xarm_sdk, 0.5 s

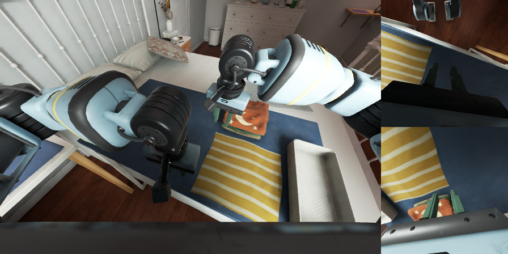R 504 -107 903, 4 -4 -100, 51 86 -2, 30. L 338 38 885, -1 -1 -100, 29 96 -1, 30. Base. Head 0 52. Camera 212 0 1232, 62 0 -78, 0 -100 0
right.set_servo_cartesian([503.7, -107.5, 902.6, -179.1, 3.0, 149.3])
right.set_gripper_position(232)
left.set_servo_cartesian([337.6, 38.0, 884.8, -179.4, -0.4, 163.1])
left.set_gripper_position(233)
base.move(0.0, 0.0, 0.0)
head.move(0.0, 51.5)

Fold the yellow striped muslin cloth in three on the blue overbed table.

right.set_servo_cartesian([501.1, -108.4, 872.1, -178.7, 3.1, 152.4])
left.set_servo_cartesian([325.6, 7.1, 861.0, -179.0, -0.1, 159.1])
base.move(0.1, -0.2, 0.0)
